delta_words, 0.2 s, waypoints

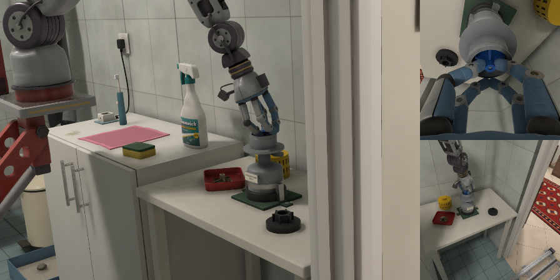R 118 344 1400, 34 93 -12, 49 -7 87, 10, tips 18 -12 145, 18 14 144, -18 3 145, -18 -6 145. Base. Camera 525, -2 25 97, 100 8 0

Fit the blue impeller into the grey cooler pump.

R down 11 near 1 tipaway 0 close 10t500519492i500474488m500473483r500526484 B500500500
